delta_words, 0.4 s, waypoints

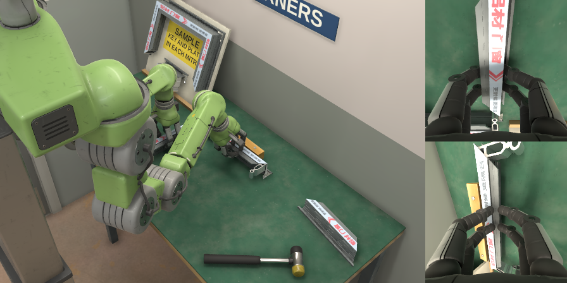R 68 1063 1124, 32 90 28, -69 43 -58, 5, tips 18 -10 147, 18 11 147, -18 10 146, -18 -10 146. L -152 1090 1191, -1 100 1, -64 -1 77, 14, tips 19 14 145, 18 -16 146, -18 -16 146, -18 14 146. Base. Camera 1119, 0 68 73, 100 0 0

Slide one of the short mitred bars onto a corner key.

R right 1 down 18 near 2 tipnear 1 open 1t500500500i500500500m500498501r500501501 L down 5 away 1 tipright 1 close 14t500476488i500538480m500537478r500464478 B500500500
